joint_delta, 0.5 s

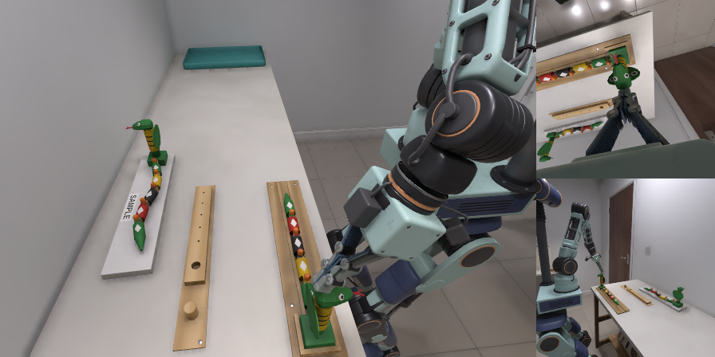R joints -25 18 35 121 -51 41 95, 373 323 197, 42 0 -91, -1 100 0, 0. Torso joints 347. Base. Camera 478 553 589, -7 -77 -63, -100 10 -1

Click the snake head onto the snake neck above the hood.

R505521507504466495532500 B500500500
